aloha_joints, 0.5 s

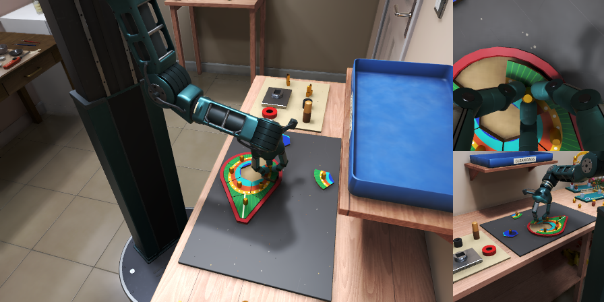R joints -19 6 75 48 -101 59, 325 205 50, -5 23 -97, 74 -64 -19, 9, tips 0 -13 152, 10 6 152, -11 7 152. Torso joints 836. Base. Camera 763 -339 723, -57 49 -66, 69 72 -6
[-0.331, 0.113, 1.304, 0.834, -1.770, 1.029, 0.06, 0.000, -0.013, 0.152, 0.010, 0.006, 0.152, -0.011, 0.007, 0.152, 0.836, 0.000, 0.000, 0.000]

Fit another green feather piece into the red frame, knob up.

[-0.325, 0.129, 1.241, 0.835, -1.730, 1.001, 0.00, 0.000, -0.010, 0.151, 0.006, 0.004, 0.150, -0.007, 0.005, 0.150, 0.836, 0.000, 0.000, 0.000]
